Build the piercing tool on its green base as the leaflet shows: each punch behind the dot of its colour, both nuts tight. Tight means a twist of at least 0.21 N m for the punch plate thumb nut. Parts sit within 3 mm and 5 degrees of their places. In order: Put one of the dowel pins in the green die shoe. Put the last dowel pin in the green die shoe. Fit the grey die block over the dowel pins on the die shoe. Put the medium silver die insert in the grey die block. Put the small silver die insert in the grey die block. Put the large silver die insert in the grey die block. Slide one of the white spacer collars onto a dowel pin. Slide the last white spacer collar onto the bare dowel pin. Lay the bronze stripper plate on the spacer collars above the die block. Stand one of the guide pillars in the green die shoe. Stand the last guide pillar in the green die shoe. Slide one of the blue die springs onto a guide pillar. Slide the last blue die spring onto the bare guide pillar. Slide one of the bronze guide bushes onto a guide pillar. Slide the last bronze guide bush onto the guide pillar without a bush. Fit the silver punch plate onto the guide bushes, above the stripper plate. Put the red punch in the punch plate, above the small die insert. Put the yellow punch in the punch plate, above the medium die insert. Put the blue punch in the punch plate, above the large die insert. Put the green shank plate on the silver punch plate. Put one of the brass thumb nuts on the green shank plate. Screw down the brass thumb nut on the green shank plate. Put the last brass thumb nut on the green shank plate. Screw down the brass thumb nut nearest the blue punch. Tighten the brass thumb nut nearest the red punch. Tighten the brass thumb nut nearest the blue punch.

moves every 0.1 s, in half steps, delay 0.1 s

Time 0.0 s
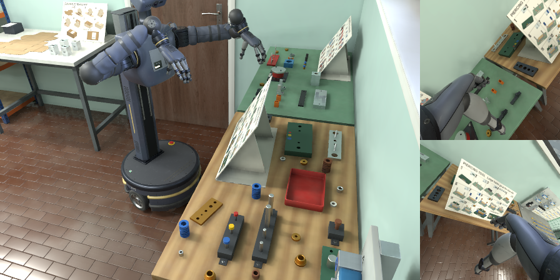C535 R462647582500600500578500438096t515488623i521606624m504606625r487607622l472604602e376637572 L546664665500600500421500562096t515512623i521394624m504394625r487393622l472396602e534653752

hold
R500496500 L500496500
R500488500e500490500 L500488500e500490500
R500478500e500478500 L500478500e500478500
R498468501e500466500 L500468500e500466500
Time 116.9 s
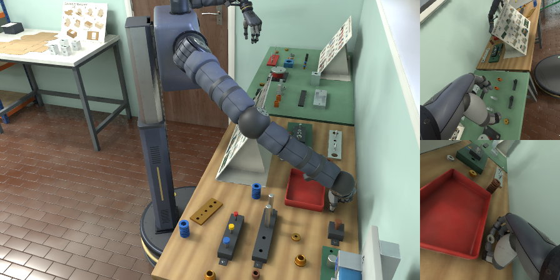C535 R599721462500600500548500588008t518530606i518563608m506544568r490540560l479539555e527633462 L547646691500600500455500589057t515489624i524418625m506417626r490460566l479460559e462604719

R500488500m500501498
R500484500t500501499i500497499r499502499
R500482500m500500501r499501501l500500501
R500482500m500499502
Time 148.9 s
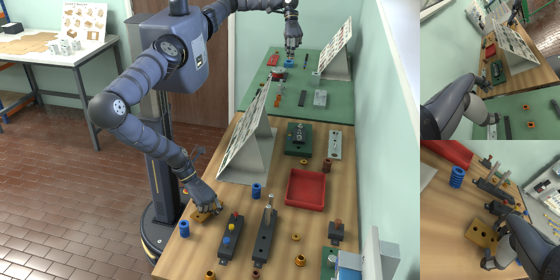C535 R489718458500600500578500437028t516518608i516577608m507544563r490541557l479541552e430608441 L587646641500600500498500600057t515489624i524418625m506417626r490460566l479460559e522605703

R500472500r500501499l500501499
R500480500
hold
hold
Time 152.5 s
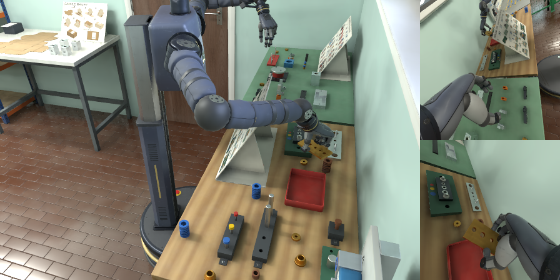C535 R587681496500600500587500550028t517518608i517576608m507545563r489543556l478542551e497613443 L561646678500600500467500594057t515489624i524418625m506417626r490460566l479460559e483604716

B500500548
R499498498 B500500535
R499498496 L501498496 B500500519
R498498494 L501498496
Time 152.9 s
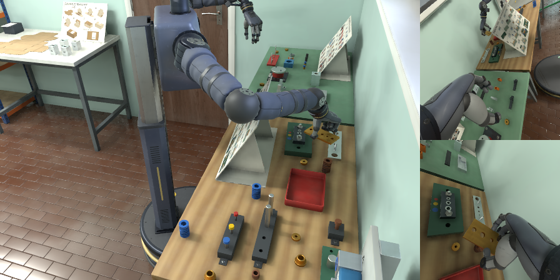C535 R597681514500600500580500561028t517518608i517576608m507545563r489543556l478542551e517613450 L547646692500600500455500589057t515489624i524418625m506417626r490460566l479460559e462604719

R498498494 L501498496
L501500497
hold
hold
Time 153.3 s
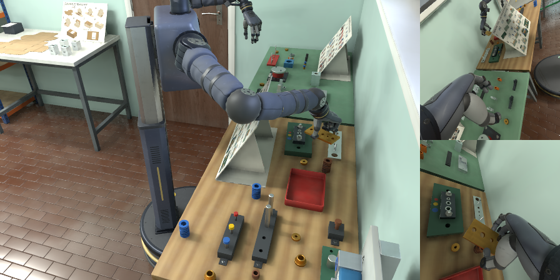C535 R597681514500600500579500561028t517518608i517576608m507545563r489543556l478542551e518613451 L547646691500600500455500589057t515489624i524418625m506417626r490460566l479460559e461604719

hold
hold
hold
hold
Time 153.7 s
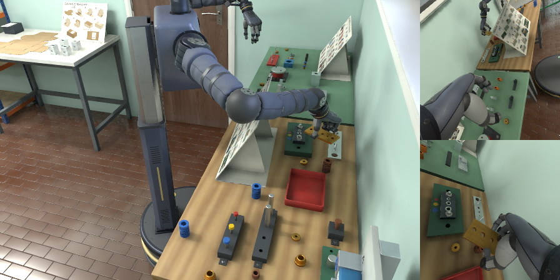C535 R597681514500600500579500561028t517518608i517576608m507545563r489543556l478542551e518613451 L547646691500600500455500589057t515489624i524418625m506417626r490460566l479460559e461604719

Re504486501
Rt500517493e507480502
Re507480502
Re506474500
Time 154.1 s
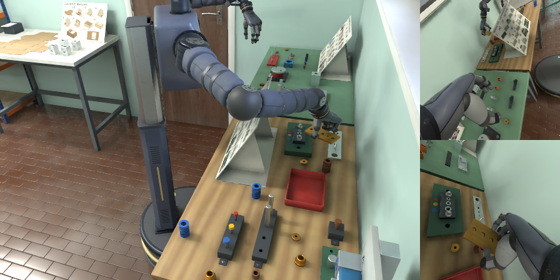C535 R597681514500600500579500561028t517518608i517576608m507545563r489543556l478542551e518611451 L547646691500600500455500589057t515489624i524418625m506417626r490460566l479460559e461604719

Re509472501
Re509476501
Re508478504 Le500500500
Re508476506
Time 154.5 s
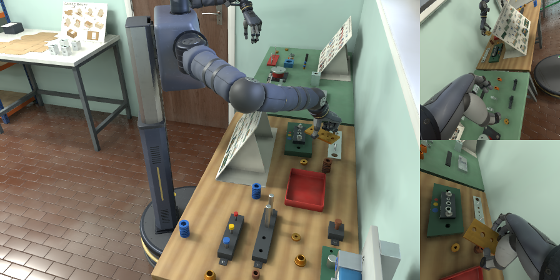C535 R597681514500600500579500561028t517518608i517577608m507545563r489543556l478542551e520605452 L547646691500600500455500589057t515489624i524418625m506417626r490460566l479460559e461604719

Re509472508
hold
hold
hold
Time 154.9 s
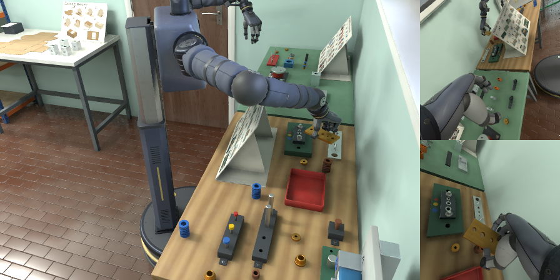C535 R597681514500600500579500561028t517518608i517577608m507545563r489543556l478542551e522601453 L547646691500600500455500589057t515489624i524418625m506417626r490460566l479460559e461605719

hold
R491498505500492500500
R484500509500484500500
R475502514501476502500
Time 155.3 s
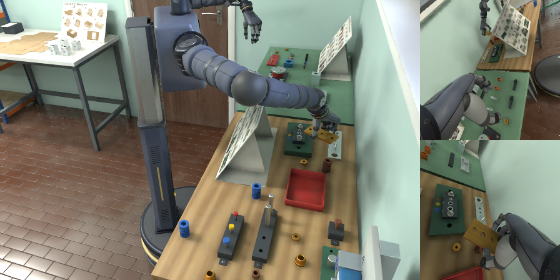C535 R596682514500600500577500564028t517518608i517577608m507545563r489543556l478542551e522601452 L547646691500600500455500589057t515489624i524418625m506417626r490460566l479460559e462605719

R468502519499468503500
R465504522499466503500
R465504522501464502500
R468504523501464502500
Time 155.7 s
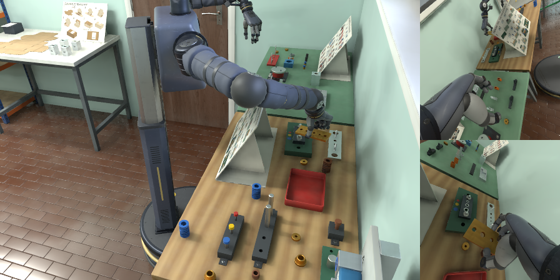C535 R590683518499600499562501578028t517518608i517577608m507545563r489543556l478542551e521602452 L547646691500600500455500589057t515489624i524418625m506417626r490460566l479460559e462605719

R471502522498464501500
R474504523498464501500
R476504525499464503500
R476504525499464503500
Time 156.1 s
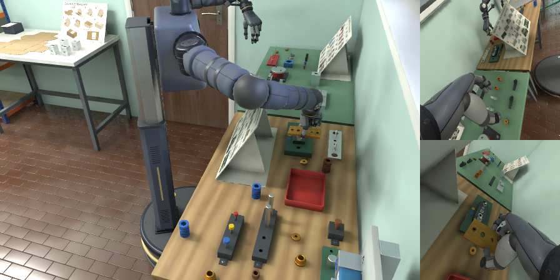C535 R583684523498600498535503593028t517518608i517577608m507545563r489543556l478542551e523604453 L547646691500600500455500589057t515489624i524418625m506417626r490460566l479460559e462605719

R478504524499464503500
R482504523499464503500
R485504524498464501500
R487504525498464501500
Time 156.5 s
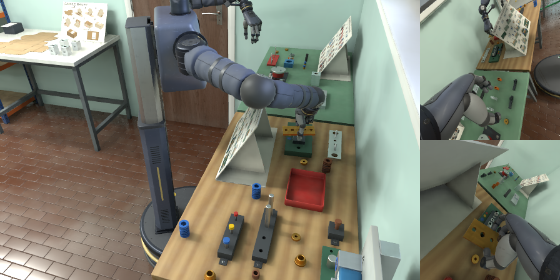C535 R579686529498600496508504600028t517518608i517577608m507545563r489543556l478542551e528605456 L547646691500600500455500589057t515489624i524418625m506417626r490460566l479460559e462605719

R490504527498464501500
R494502527498464501500
R494504527496464501500e538498532
R496504527498464501500e539498536
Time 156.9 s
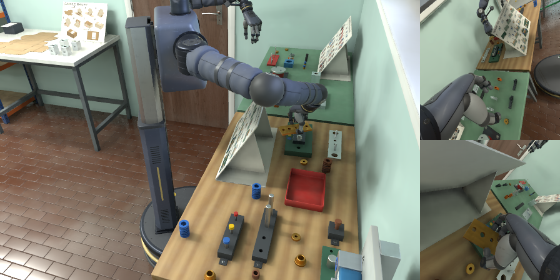C535 R577687534499600494480506598028t517518608i517577608m507545563r489543556l478542551e535607461 L547646691500600500455500589057t515489624i524418625m506417626r490460566l479460559e462605719

R500504525498466501500
R501504527498466501500
R503504528498464501500
R505504528497464499500
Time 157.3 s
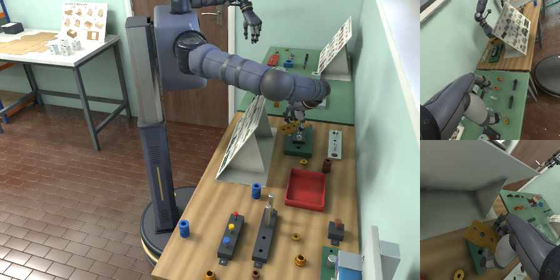C535 R577689540500600492455507589028t517518608i517577608m507545563r489543556l478542551e543607469 L547646691500600500455500589057t515489624i524418625m506417626r490460566l479460559e461604719

R507502529497464499500
R509504529498464501500e535502550
R511504528497464499500
R516502529497464499500
